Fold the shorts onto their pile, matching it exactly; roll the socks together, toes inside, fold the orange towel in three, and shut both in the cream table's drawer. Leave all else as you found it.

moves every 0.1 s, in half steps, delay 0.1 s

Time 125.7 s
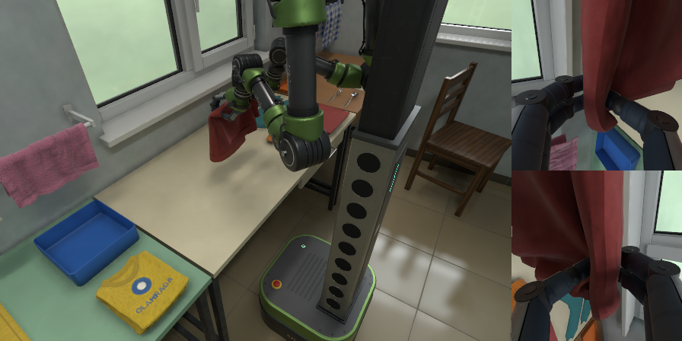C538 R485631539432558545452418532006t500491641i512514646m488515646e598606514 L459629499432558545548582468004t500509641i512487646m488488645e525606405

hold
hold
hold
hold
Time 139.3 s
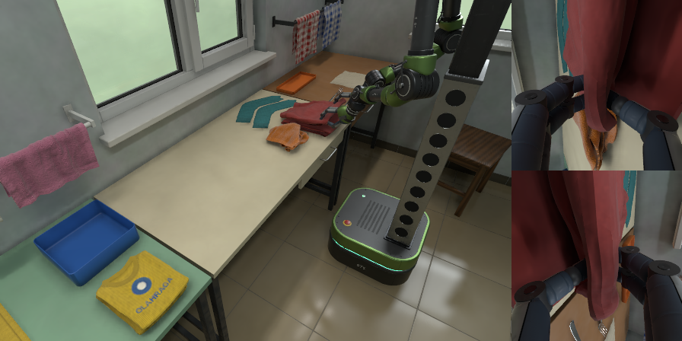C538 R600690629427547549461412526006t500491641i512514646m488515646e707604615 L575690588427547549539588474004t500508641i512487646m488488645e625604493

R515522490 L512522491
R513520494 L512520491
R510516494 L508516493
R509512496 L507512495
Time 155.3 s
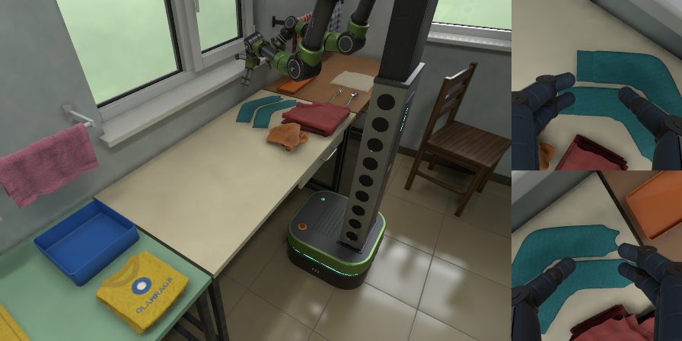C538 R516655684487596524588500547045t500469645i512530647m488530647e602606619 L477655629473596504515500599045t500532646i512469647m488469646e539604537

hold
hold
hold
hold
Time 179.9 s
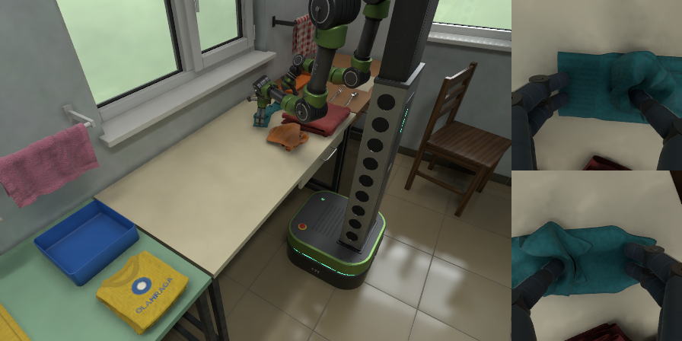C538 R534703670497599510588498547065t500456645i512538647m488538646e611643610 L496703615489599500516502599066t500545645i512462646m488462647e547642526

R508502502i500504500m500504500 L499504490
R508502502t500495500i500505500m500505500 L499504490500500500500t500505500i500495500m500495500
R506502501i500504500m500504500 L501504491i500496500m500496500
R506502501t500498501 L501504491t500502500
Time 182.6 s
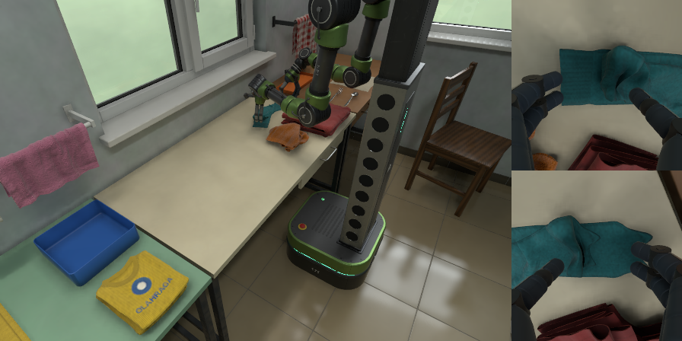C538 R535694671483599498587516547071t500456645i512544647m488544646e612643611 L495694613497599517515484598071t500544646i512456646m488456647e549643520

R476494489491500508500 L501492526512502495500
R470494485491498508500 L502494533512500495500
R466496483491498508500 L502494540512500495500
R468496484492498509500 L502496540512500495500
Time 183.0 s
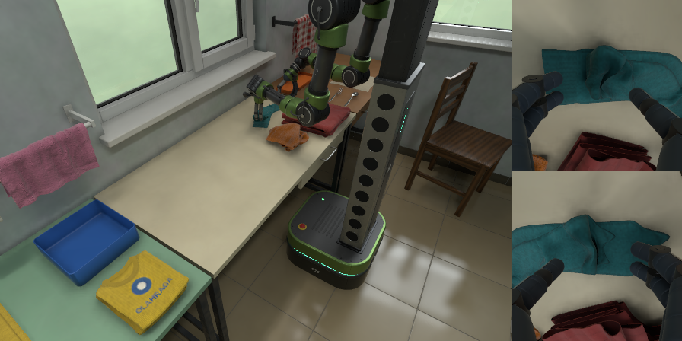C538 R531693669477597491586524546071t500456645i512544647m488544646e611643613 L495693618501597524515476596071t500544646i512456646m488456647e548643522

R470496485491500511500 L503496539512502495500
R474498485492500509500 L504498530510502494500
R480500486493500508500 L503500523509500496500
R485506489 L503508515506500497500
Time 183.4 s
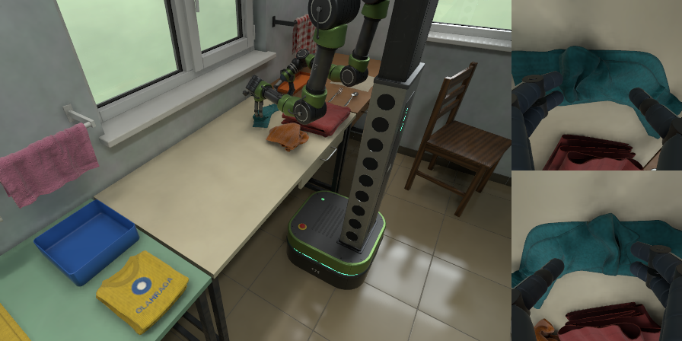C538 R525692666472595486584532545071t500456645i512544647m488544646e609643614 L495692626504595531515469594071t500544646i512456646m488456647e545642525

R489516491498500503500 L503516511
R492524493 L502524508
R496530495 L503528506
R498530496 L502528504
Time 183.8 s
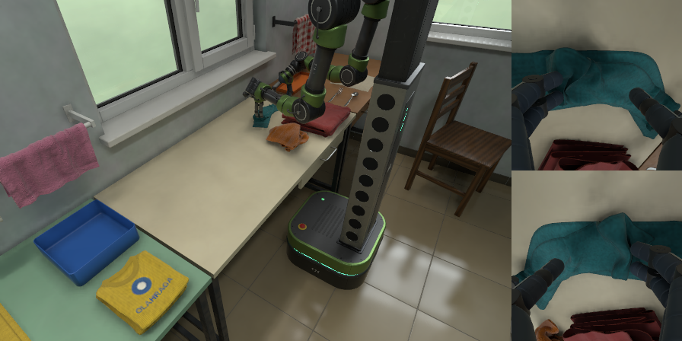C538 R523695665470594484583534544071t500456645i512544647m488544646e609642615 L495695628505594533515466593071t500544646i512456646m488456647e545642526

R499526497500500500500 L502524501
R499516497 L501518498
L501510498
hold
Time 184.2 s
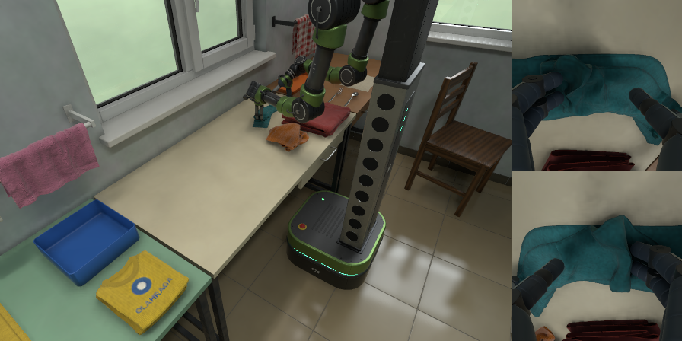C538 R522700665470594484583534544071t500456645i512543646m488543646e608642615 L496699629505594533515466593070t500544646i512457646m488457646e544642527

hold
hold
R503502499 L502504497
R506502501 L501504491m500498501
R511502504 L499504486
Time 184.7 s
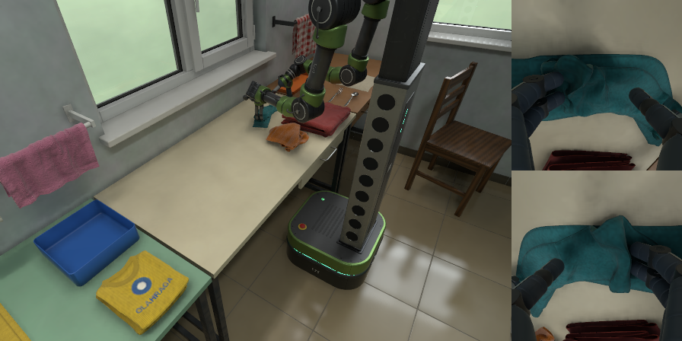C538 R522700665470594484583534545070t500456645i512543646m488543646e608642615 L495699629505594533515467593069t500544646i512457646m488458646e544641527

R515502506 L499504481i500499501
R520502509m500501501 L498504476m500495501
R522502510i500503501m500502501 L498504471i500498501
R525502509 L498502471m500495500
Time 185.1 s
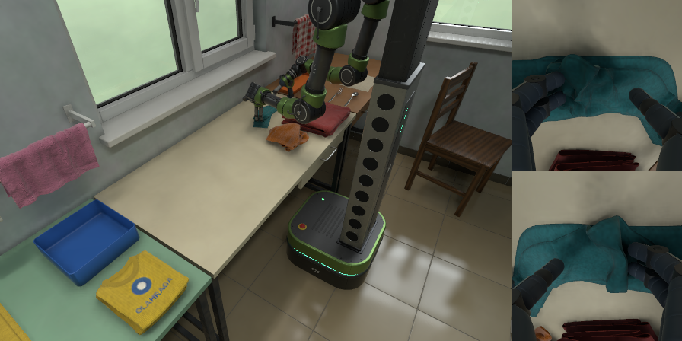C538 R525700666470594484583534544068t500456645i512541646m488541646e609642615 L495700626505594533515466593068t500544646i512459647m488459647e545642526

R525502509i500504501m500504501 L498502471i500497500m500495500
R525502509i500505500 L498504471i500496500m500494500
R523502508i500506500m500505500 L498502471
R524502511m500506500 L498502471m500493500
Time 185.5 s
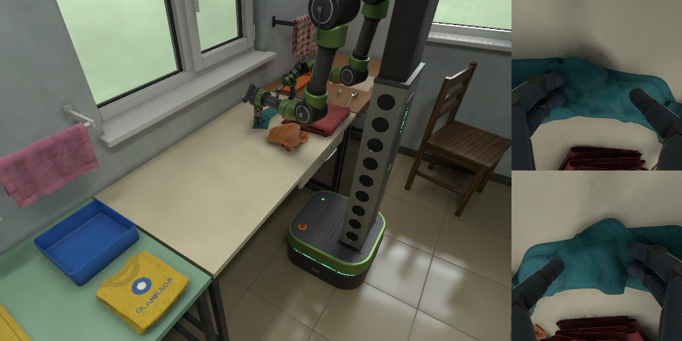C538 R529700668470594484583534544068t500456645i512541647m488540647e610643615 L494700621505594534515466593069t500544646i512459647m488459647e547642522

R524502511i500506500 L498502471i500496500
R523502508i500507500m500506500 L497502473i500496500
R521502507m500506500 L498502476i500495500
R517502507i500507500 L499502478
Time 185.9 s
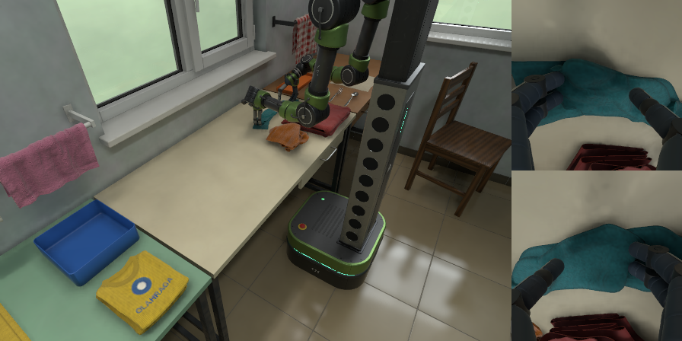C538 R532700670470594484583534544070t500456645i512542647m488543647e610643615 L494700617505594534515466593070t500544646i512458647m488456647e548643521

R513502505 L498502483
R510502503i500507500 L500502488m500497500
Ri500507500 Lm500498500
Lm500499500
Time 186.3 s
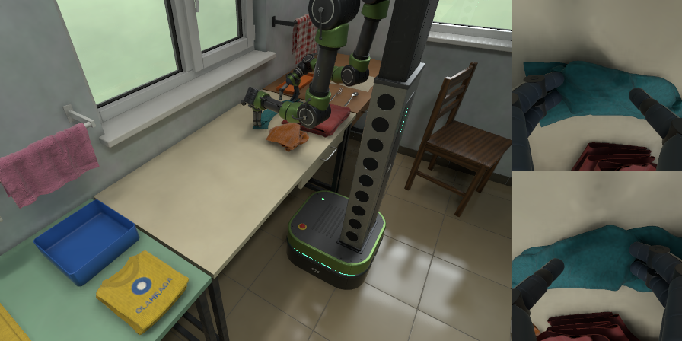C538 R534700671470594484583534545070t500456645i512543646m488544647e611643615 L493700614505594534515466593071t500544646i512458647m488455647e549643519

Ri500507500
Li500495499m500500499
Ri500507500m500503499 Lm500501500
hold
Ri500507500
Rm500501500
hold
Li500496501m500501500
R503498499i500508500m500500501 L501496498i500497501
R504490500m500499500 L502482497
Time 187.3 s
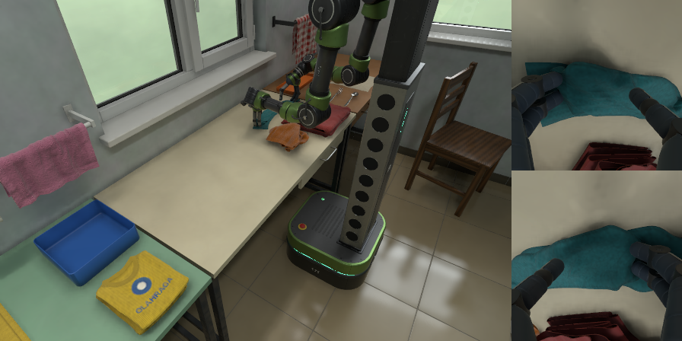C538 R534700671470594484583534545071t500456645i512543646m488545646e611643615 L493700614505594533515466593071t500544646i512456646m488456647e549643519

R506480501m500499500 L503468495
R506470501m500498500 L502452492i500501500
R506468501501500498500i500498500 L504446486498504503500i500503500
R509472501503498495500i500494500 L502450480494514510500
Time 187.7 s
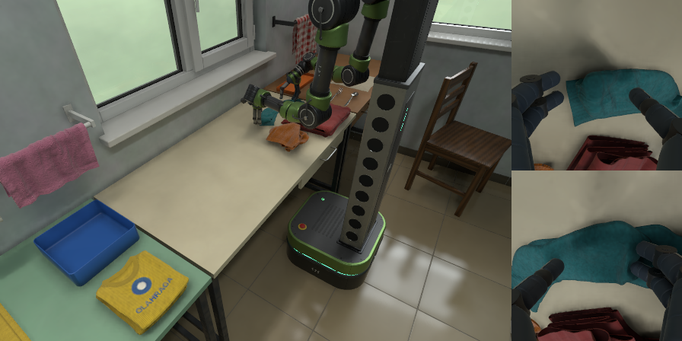C538 R535697671470594484583534544074t500456645i512550647m488544646e611643614 L494695614505594533515466593072t500544646i512454647m488457647e550643518

R511480502505496491500 L503458474489522515500
R510484503506496490500 L502466469486526517500
R511486504506496490500i500498500 L502470464485528519500
R510488506506496490500 L500472461485528519500
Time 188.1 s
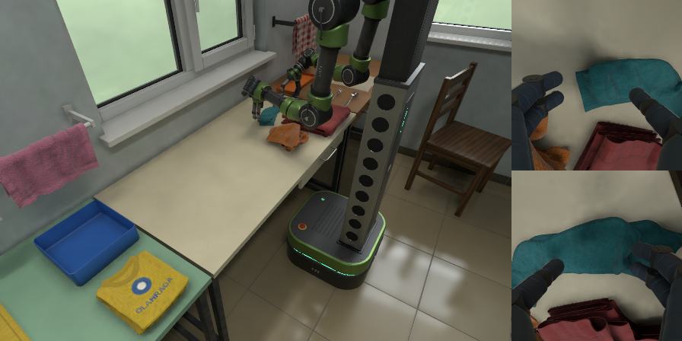C538 R536693672474596486583529547071t500456645i512545647m488543646e611643614 L494687609501596528527473592071t500544646i512456647m488457647e551643518

R511490504506496490500i500499500 L499476453485528519500
R511492504506496490500 L498478451486528520500
R512492503506496490500 L498482448486528520500
R511492504506496490500 L497484445485528519500
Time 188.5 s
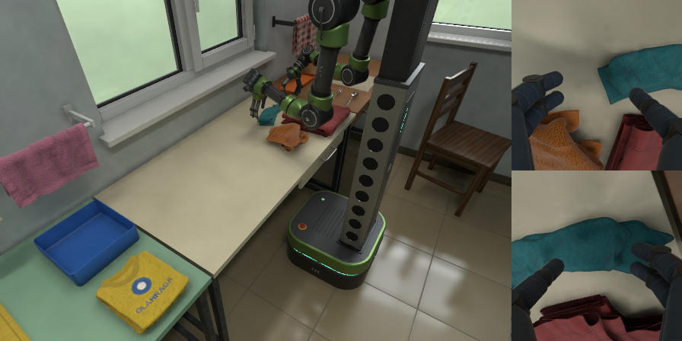C538 R538691673481598489584522550071t500456645i512544647m488543646e610643615 L493683601493598519546486588071t500544646i512456647m488457647e552643517

R510494503506496490500 L496488442485528519500
R508494502506496490500 L495492440489528519500
R506494501506496490500 L494494434494528519500
R506492501508496491500 L492494429497526517500
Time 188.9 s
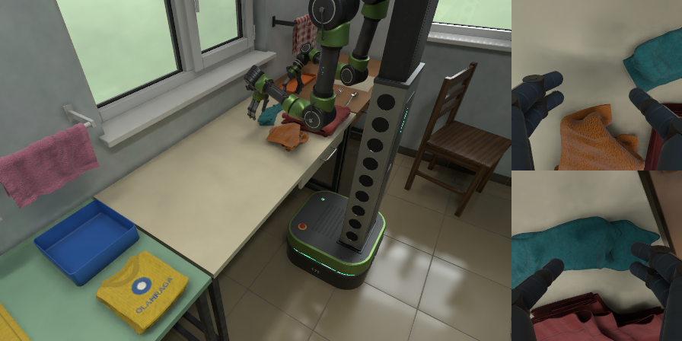C538 R540690674488599493584514553071t500456645i512544647m488543646e609642616 L492680590482598513563501577071t500544646i512456647m488457647e556643513

R506494501508498491500 L489494422499526518500
R504494500506498490500 L485494418500528516500
R504496500506498490500 L484496415500528516500
R503496502505496491500 L485498418498524515500
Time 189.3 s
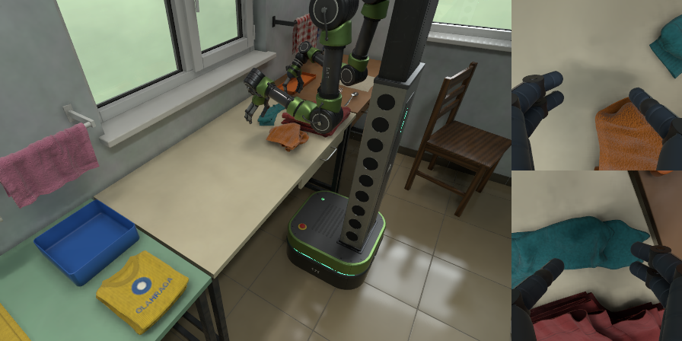C538 R541689675495600497584506555071t500456645i512544647m488543646e609642616 L489679576475595517575509565071t500544646i512456647m488457647e562643509

R502496501506496494500 L486498425499520513500
R502496501505498496500 L489498438500516512500
R503498499503500495500 L493500457500512507500
R501498498502500497500 L497500477
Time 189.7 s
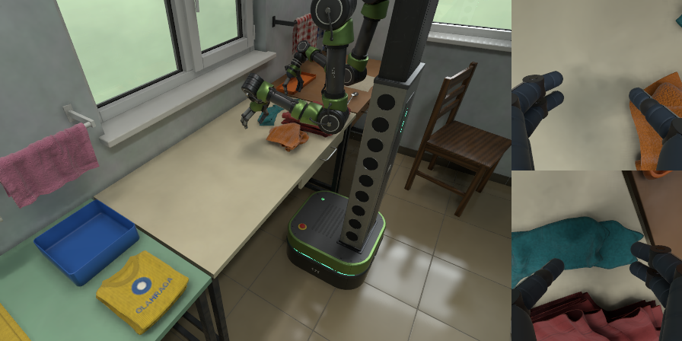C538 R542689675499600500583501556071t500456645i512544647m488543646e608642616 L487679563469593521582515555071t500544646i512456647m488457647e567642508

L499500490
hold
hold
hold
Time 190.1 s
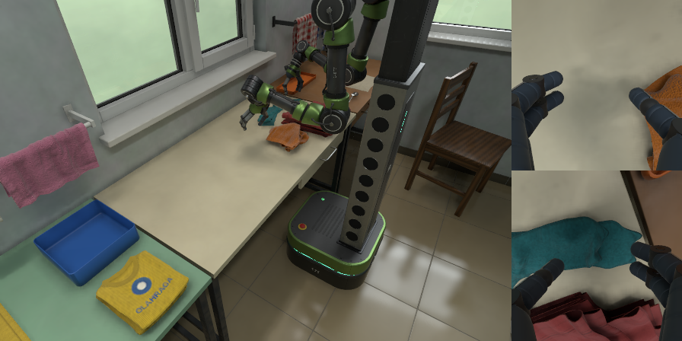C538 R542689675500600500583500556071t500456645i512544647m488543646e608642616 L486679561469593521583515554071t500544646i512456647m488457647e567642508

R504502498
R504508498
R505514496
R503518495t500501500i500499500m500499500
R503520495500498500500
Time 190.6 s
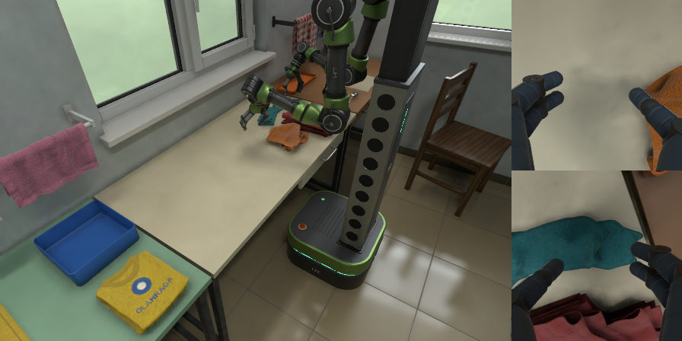C538 R542691675500600500583500556071t500456645i512544647m488543646e608642616 L486679561469593521583516554071t500544646i512456647m488457647e567642508

R504522493501498498500
R504524493
R503526495i500499500
R503526495501498498500
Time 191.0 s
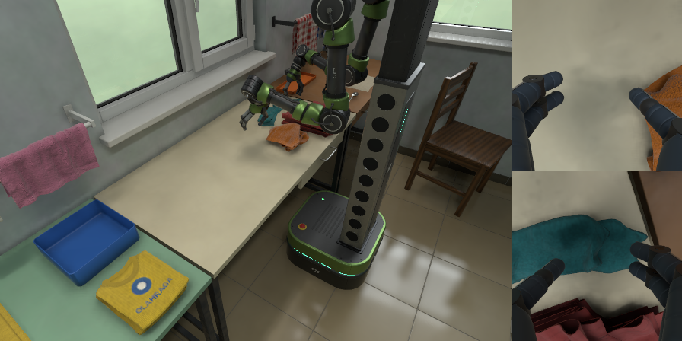C538 R542695674501600501582499557069t500456645i512543647m488543646e609642615 L486679561469593521583515554071t500544646i512456647m488457647e567642508

R503526495
R502524497
R501526498
R503524499
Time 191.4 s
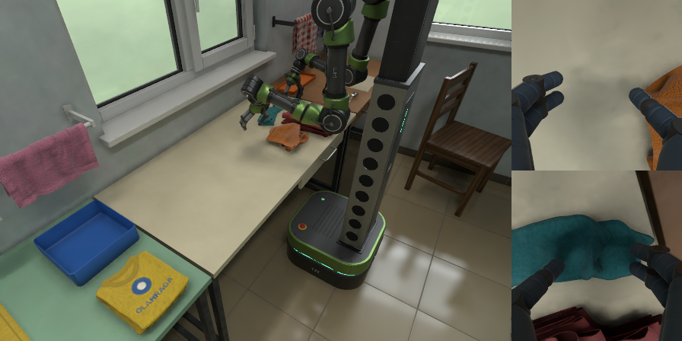C538 R543700673502600501582498557069t500456645i512542647m488543646e609642615 L486679561469593521583515554071t500544646i512456647m488457647e567642508

R503520499
R503516499
R501512498
hold
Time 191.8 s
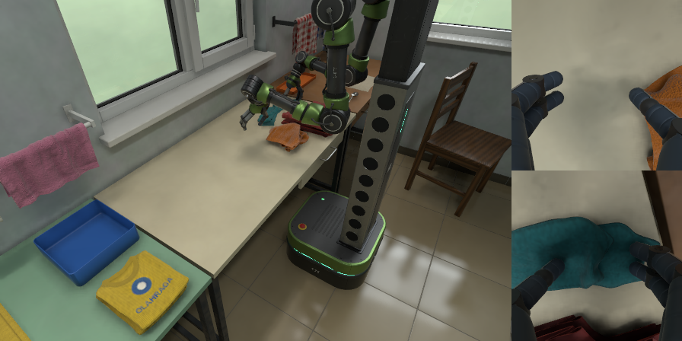C538 R543703673501600501582498558069t500456645i512542647m488543646e609642615 L486679561469593521583515554071t500544646i512456647m488457647e567642508

Rt500500501
Rt500500501
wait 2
R501508498502500497500t500502500i500499500m500499500
R499508497t500507500i500495500m500495500
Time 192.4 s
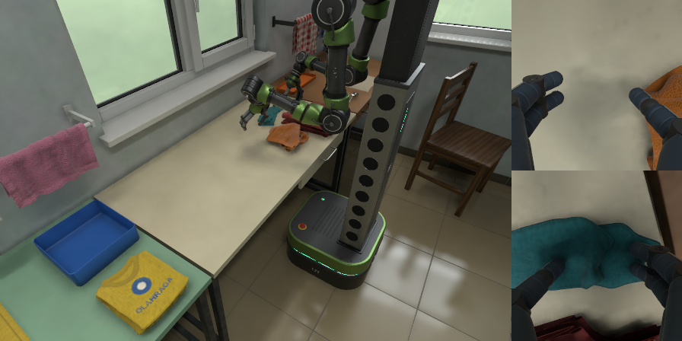C538 R543703673501600500582499558068t500457645i512542647m488543646e609642615 L486679561469593521583515554071t500544646i512456647m488457647e567642508

Rt500502500i500499500m500498500
R499508497t500511499i500492499m500492499
R499508497t500503501i500497500m500497500
R499508497t500506500i500496500m500496500
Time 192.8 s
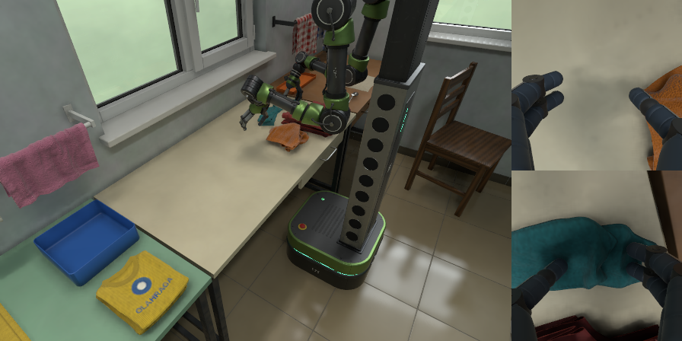C538 R542703673501600501582499558058t500462644i512537646m488537646e609642615 L486679561469593521583515554071t500544646i512456647m488457647e567642508

R500506496t500514498i500490499m500490499
R500508496t500505501i500495500m500495500
R499508497502500497500t500504501i500496500m500496500
R499506497t500503501i500497500m500497500
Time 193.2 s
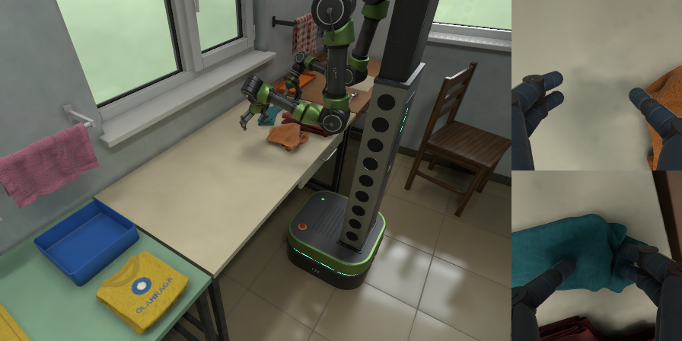C538 R541703672501600501582499558045t500469644i512531646m488531646e609642615 L486679561469593521583515554071t500544646i512456647m488457647e567642508

Rt500501501i500497500m500498500
R499508497502500497500t500503500i500496500m500496500
R500508496t500512497i500490498m500490498
R500508496t500503501i500496500m500496500
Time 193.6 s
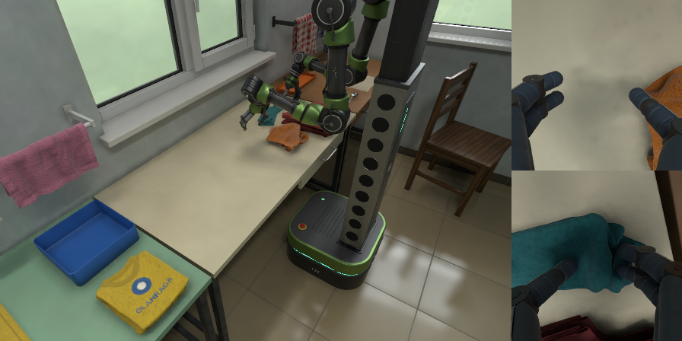C538 R541703672502600501581498558039t500472644i512528646m488528646e609642615 L486679561469593521583515554071t500544646i512456647m488457647e567642508

R500506496502502497500i500497501m500497501
Rt500503501i500497500m500497500
R499506497502500497500t500513496i500487497m500488497
R499506497t500523491i500479493m500480493
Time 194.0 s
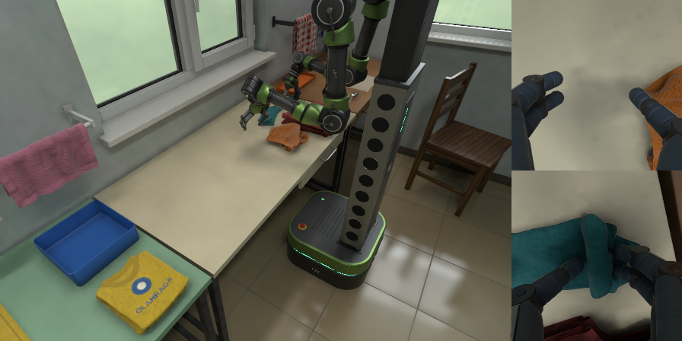C538 R540703671502600502582497557027t500478644i512523646m488523646e609642615 L486679561469593521583515554071t500544646i512456647m488457647e567642508

R498506496t500522491i500481494m500481494
R498502496501500498500t500515494i500486495m500486495
R499500495503500499500t500511496i500490497m500489497
R499500495504500498500t500511496i500489496m500488496
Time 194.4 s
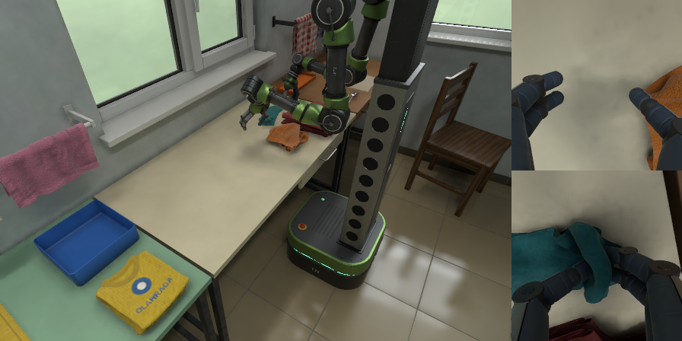C538 R539704671504600502582496558003t500492639i512511643m488512643e608642615 L486679561469593521583515554071t500544646i512456647m488457647e567642508

R498500496t500512495m500487496
R498500496502500497500t500513494i500487495m500486495
R498500496t500514494i500486495m500485494
R496500495501500498500m500484494
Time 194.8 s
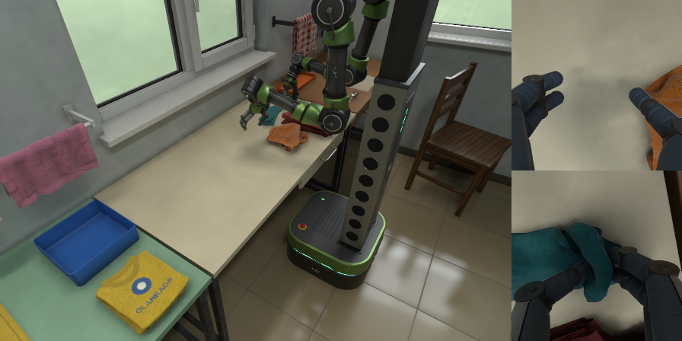C538 R539704671505600504581493558002t500492640i512511644m488512644e608642614 L486679561469593521583515554071t500544646i512456647m488457647e567642508

R498502496501500498500t500515493i500486494
R498502496i500485493m500483493
R499502497501500498500t500516492
hold
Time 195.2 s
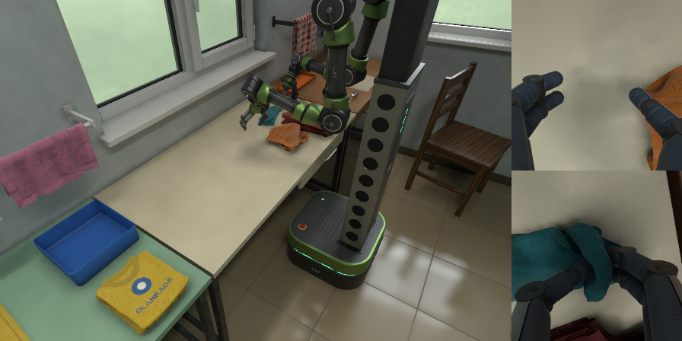C538 R538704670507600505581492558002t500492641i512511644m488512645e608642615 L486679561469593521583515554071t500544646i512456647m488457647e567642508

hold
hold
hold
hold
Ri500484493
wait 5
R499494497503500499500 L497498494499504506500
R498484496503498499500 L493496484498506511500
R492472493504496500500 L485494473497510517500
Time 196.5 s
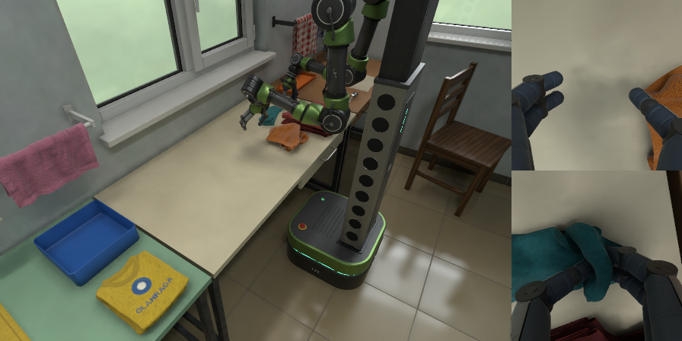C538 R538704670507600506581491558002t500492641i512510644m488512645e608642614 L486679560468592521583517553071t500544646i512456647m488457647e568642508

R489460491507494500500 L481492464494512522500
R485452487508494498500 L478490458493516528500
R482448483510492499500 L474488453492516530500
R478446478511490497500 L471486451492514530500
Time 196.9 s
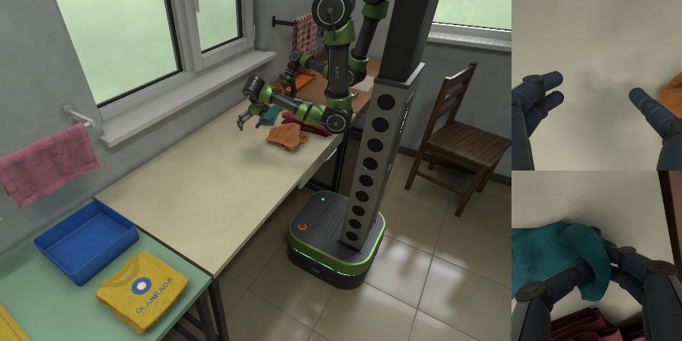C538 R536697669508599510579488560002t500492641i512510644m488512645e608642613 L482678554456587521584531545071t500544646i512456647m488457647e572642508

R476444473512488495500 L470486448490510526500
R471444467512488495500 L471486446489506524500
R466444462514488496500m500483492 L469484445488506521500
R463444456515488495500 L470482444488504521500
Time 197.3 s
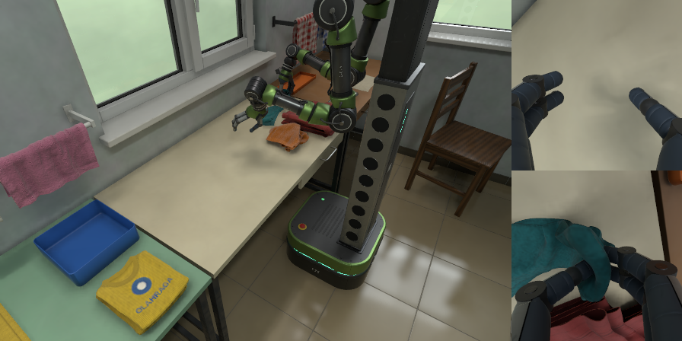C538 R531687664509598518574481564002t500492641i512510644m488512645e606642613 L476675545444581520580547537071t500544646i512456647m488457647e575641509

R462446453515488495500 L472482445488504521500
R462448450515488495500 L474482446487504523500
R463452449513488494500 L474482448488504521500
R464456447512488495500 L473484450489504519500
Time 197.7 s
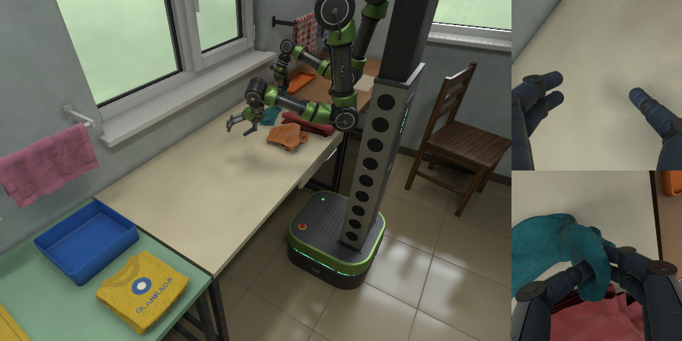C538 R524677656511595528568472568002t500492641i512510645m488512645e603642612 L470672535434574516574559531071t500544646i512456647m488457647e577641511

R466460446511488497500t500516492 L475484451488502516500
R465464445508490498500 L477486452488500514500
R466464443507490500500 L479484453488498514500
R467466442507490500500 L480486454489498512500
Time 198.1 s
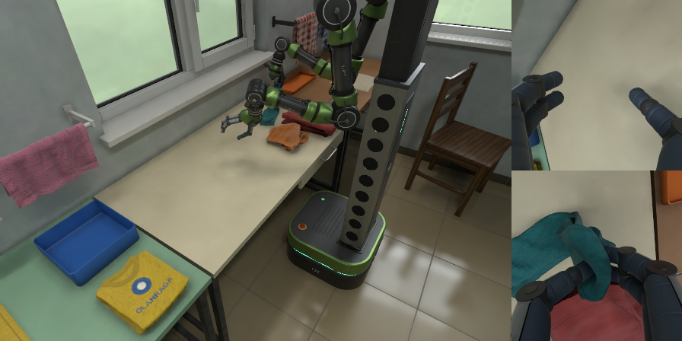C538 R518671647511593535563467570002t500492641i512510645m488512645e599641611 L466669527428569512569568526071t500544646i512456647m488457647e577641512

R465466441507490500500 L482486455489500512500
R466470439508490498500 L484486456489500512500
R466472439508490498500 L485486457489500512500
R468476440507490500500 L486488460490498513500
